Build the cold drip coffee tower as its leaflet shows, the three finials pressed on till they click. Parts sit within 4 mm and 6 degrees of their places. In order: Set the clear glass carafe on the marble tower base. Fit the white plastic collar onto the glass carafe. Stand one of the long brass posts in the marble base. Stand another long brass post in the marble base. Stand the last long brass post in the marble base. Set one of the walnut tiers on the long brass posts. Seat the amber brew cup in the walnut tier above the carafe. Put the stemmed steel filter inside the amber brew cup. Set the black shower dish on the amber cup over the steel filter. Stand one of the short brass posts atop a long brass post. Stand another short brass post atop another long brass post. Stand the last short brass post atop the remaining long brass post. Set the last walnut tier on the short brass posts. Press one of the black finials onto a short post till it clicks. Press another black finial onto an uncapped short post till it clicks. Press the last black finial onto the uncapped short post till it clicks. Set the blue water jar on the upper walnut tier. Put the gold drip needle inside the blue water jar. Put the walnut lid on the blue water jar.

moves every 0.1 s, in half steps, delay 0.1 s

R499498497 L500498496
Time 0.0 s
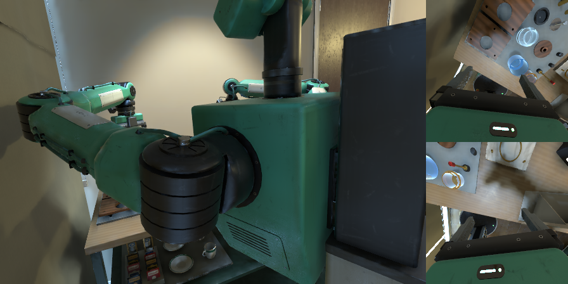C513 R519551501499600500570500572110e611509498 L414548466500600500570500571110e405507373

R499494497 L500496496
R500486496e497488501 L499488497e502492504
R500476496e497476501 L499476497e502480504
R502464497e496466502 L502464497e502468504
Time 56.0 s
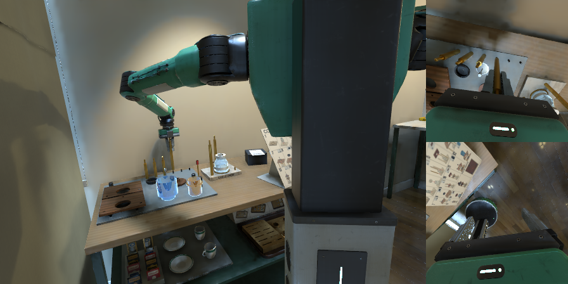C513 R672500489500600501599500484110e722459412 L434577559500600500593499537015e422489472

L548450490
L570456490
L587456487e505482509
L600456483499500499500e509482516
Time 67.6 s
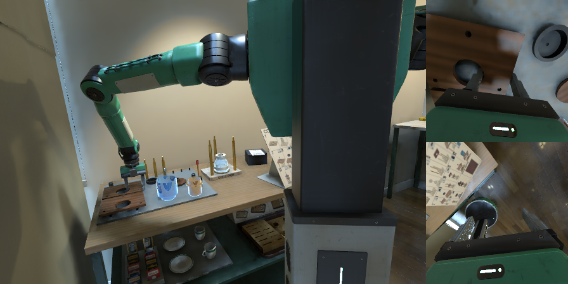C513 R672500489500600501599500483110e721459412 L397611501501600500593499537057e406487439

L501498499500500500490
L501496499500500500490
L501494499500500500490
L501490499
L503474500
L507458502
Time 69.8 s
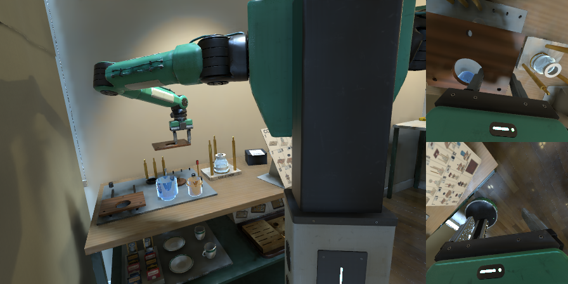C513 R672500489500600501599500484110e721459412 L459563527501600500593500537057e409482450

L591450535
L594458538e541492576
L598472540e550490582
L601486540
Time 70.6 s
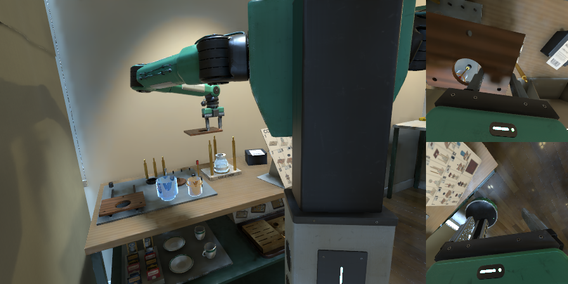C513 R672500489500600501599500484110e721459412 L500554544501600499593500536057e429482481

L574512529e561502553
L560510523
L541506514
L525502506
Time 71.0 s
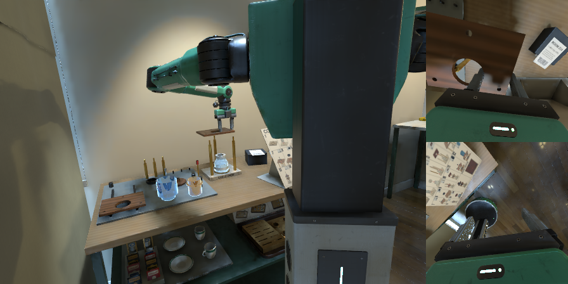C513 R672501489500600501599500484110e721459411 L515557550501600499593500536057e442483493

L510500502
hold
L499498499
hold
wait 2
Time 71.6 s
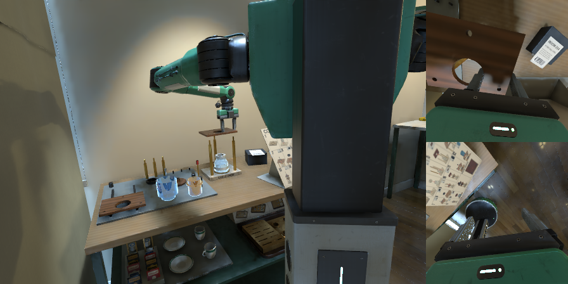C513 R672500489500600501599500483110e721459411 L518557551501600499593499536057e445484495

hold
L496498496
hold
hold
hold
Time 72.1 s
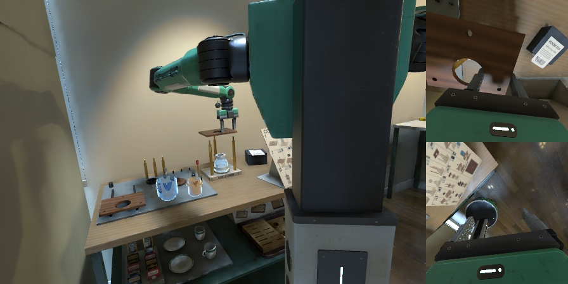C513 R672500489500600501599500483110e721459411 L517557551501600499593499536057e444484495

L499504499
L500512497501498501500
L500516497
L500516497500498500500
L499518499
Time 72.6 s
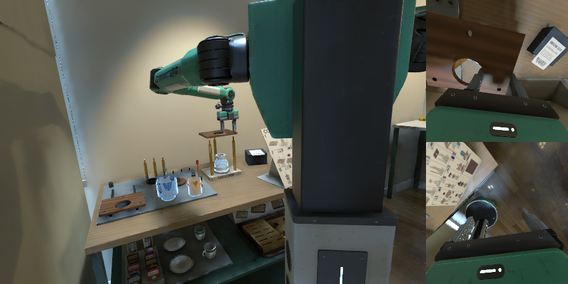C513 R672500489500600501599500484110e721459411 L517560551500600500593500537057e445485495

L499520499
L500526497
L500530497
L499526499
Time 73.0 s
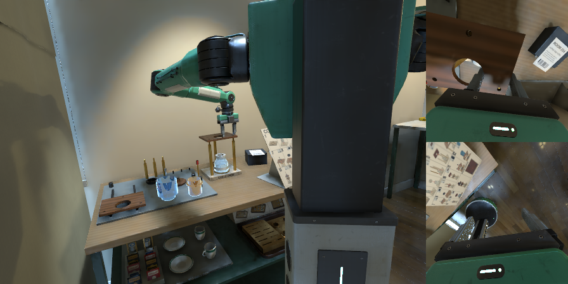C513 R672500489500600501599500484110e721459411 L517565551501600499593499538057e445487495

L499514499
L497504497
hold
hold
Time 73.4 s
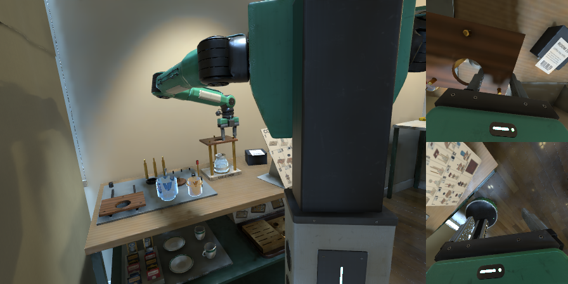C513 R672500489500600501599500484110e721459411 L517569551501600499593500538057e446489495

hold
L499500499501500499513
hold
hold
L500498497500500500500
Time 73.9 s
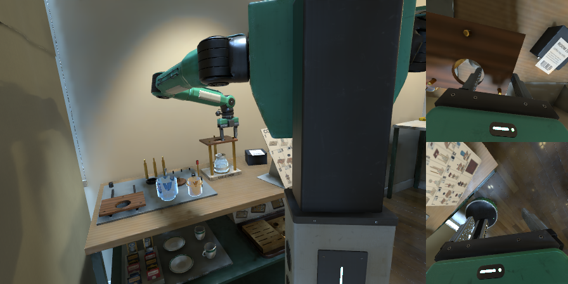C513 R672500489500600501599500483110e721459411 L517569551501600500593499538070e446489495

L500488497
L499470499
L499450499e497474500
L499438499
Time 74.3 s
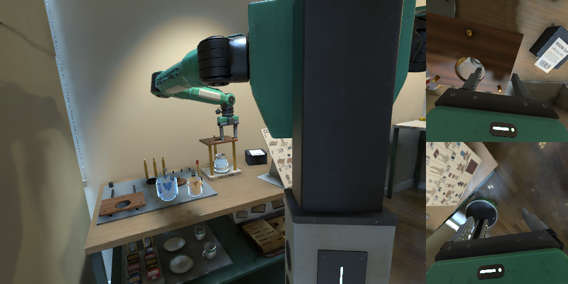C513 R672500489500600501599500484110e721459411 L517565551501600499593499538070e445488495

L490440490500500500508
L479452478
L463470463
L454488450
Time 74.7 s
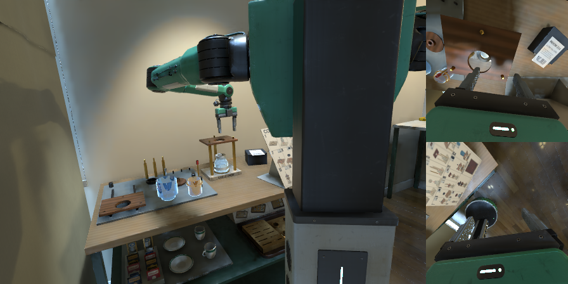C513 R672501489500600501599500484110e722459411 L515554548501600500593499538078e442483493

L441500437
L432504427e437498439
L429506421e434494430
L433508420500502500500e441500429
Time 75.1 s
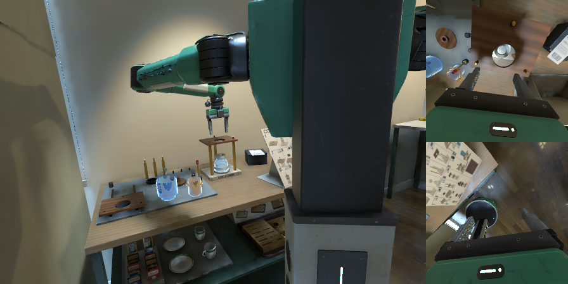C513 R672500489500600501599500484110e722459411 L501554534501600500593499538078e429482481

L443514425e447500432
L454516436
L464522446
L468530451
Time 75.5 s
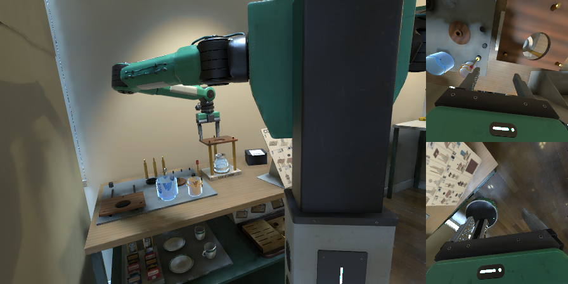C513 R672500489500600501599500483110e721459412 L490557520501600500593499537078e417482466

L464542444
L458550432
L456556424
L456562421
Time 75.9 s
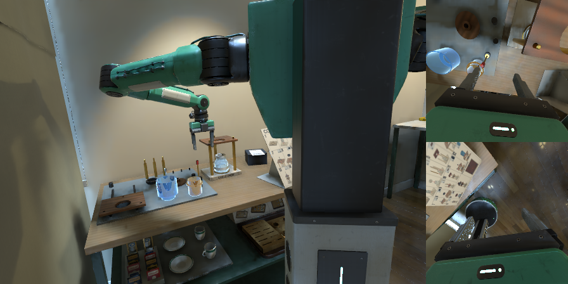C513 R672500489500600501599500484110e721459412 L482567507501600500593499537078e411484455

L459566426
L465568434
L472562444500502500500
L476552454
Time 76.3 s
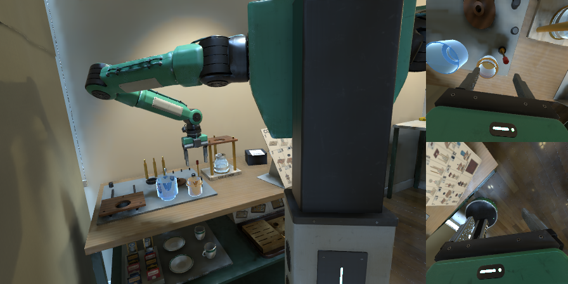C513 R672500489500600501599500483110e721459412 L474582492501600500593499537078e407485443

L484538466
L488526476
L493514484
hold
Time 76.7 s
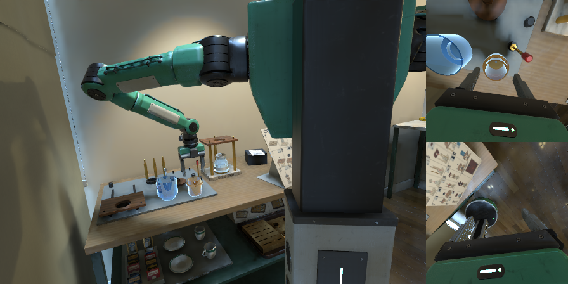C513 R672500489500600501599500483110e721459412 L471589486501600500593499536078e406485440

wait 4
L500498500
hold
L500500500
hold
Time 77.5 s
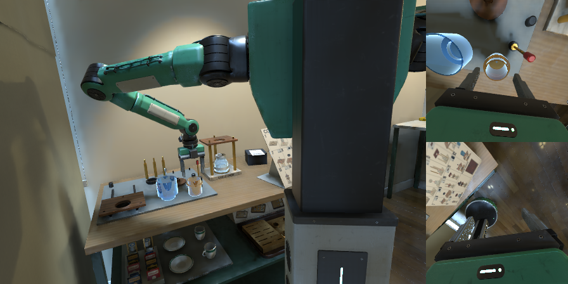C513 R672500489500600501599500484110e721459412 L471590486501600500593499536078e406485440

hold
L500510497e505500514
L500522494499500501500
L500528497
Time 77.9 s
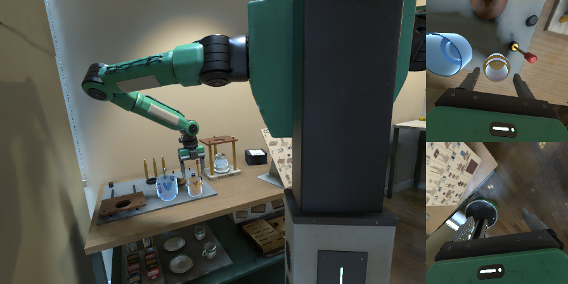C513 R672500489500600501599500484110e721459412 L471591486501600500593499536078e406485440

L502530496
L500524497
L500516497
hold
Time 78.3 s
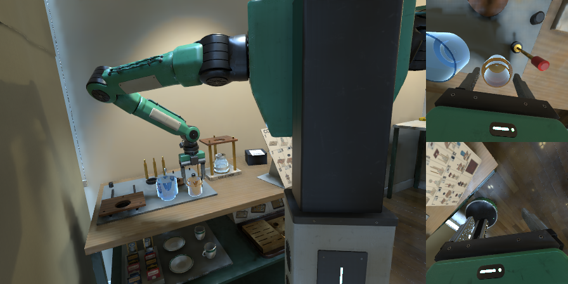C513 R672500489500600501599500484110e721459412 L471597486501600499593500536078e407487444

hold
L499498499500500500460
L499498499500500500460
L501498499500500500460
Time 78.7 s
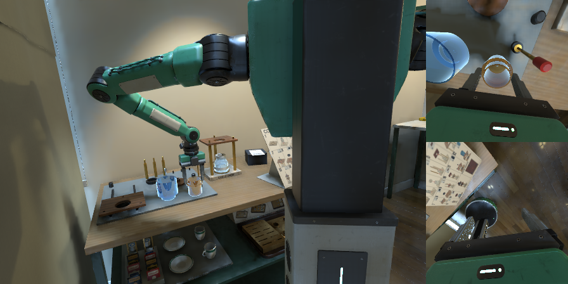C513 R672500489500600501599500484110e721459412 L471598486501600499593500536061e407488445

L501500499500500500490
L500498497500500500490
L499496499500500500490
L499492499
L501476499
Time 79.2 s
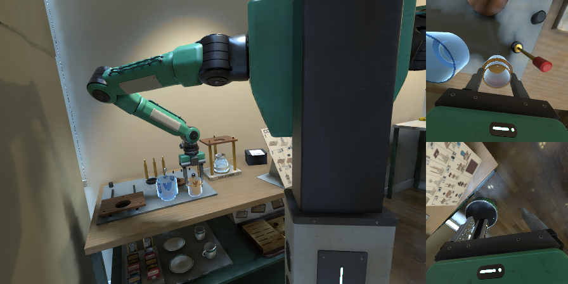C513 R672500489500600501599500483110e721459412 L471598486500600499593500536061e407488445

L501456499
L503428500
L503406503
L505394506
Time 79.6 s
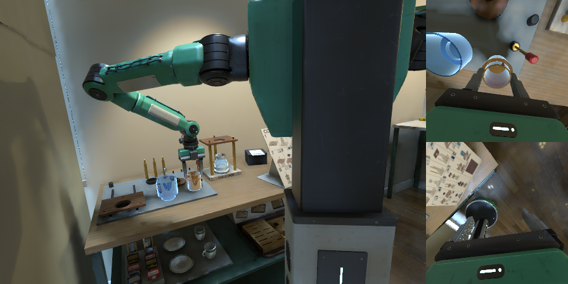C513 R672500489500600501599500484110e721459412 L471589486500600499593500536061e406485440

L507390510
L512392522
L520398536
L531410553500500500500
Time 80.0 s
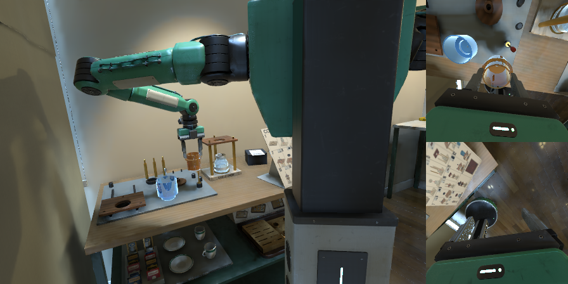C513 R672500489500600501599500483110e721459412 L472566489500600499593500536061e404481433

L539422568
Re498500504 L544434579e524494584
L546442581501500499500e531488589
L541448574
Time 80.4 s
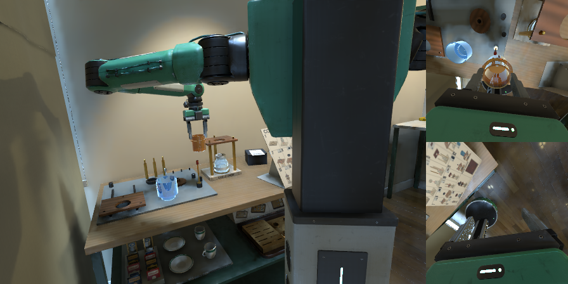C513 R672500489500600501599500483110e721459412 L480549502500600499593500536061e407481445

L536456559
L528462545
L521468537
L523480542
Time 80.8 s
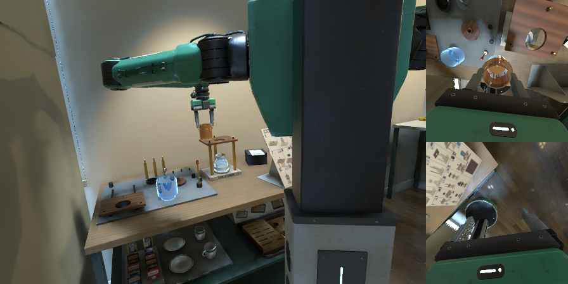C513 R672500489500600501599500484110e722459412 L487540516501600499593500536061e413479459

L528492550
L535502561
L537504566e545496562
L535508563e542498557
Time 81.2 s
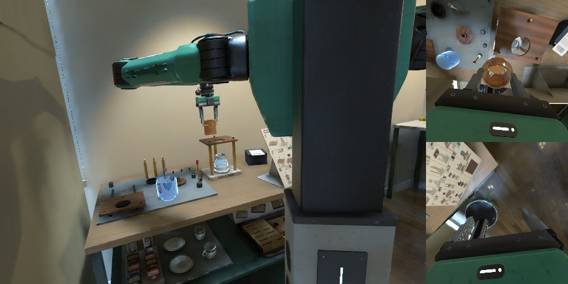C513 R672500489500600501599500483110e722459412 L493538527501600499593500536061e419478470

L531512556e542500551
L528520548
L525522545
L519518535
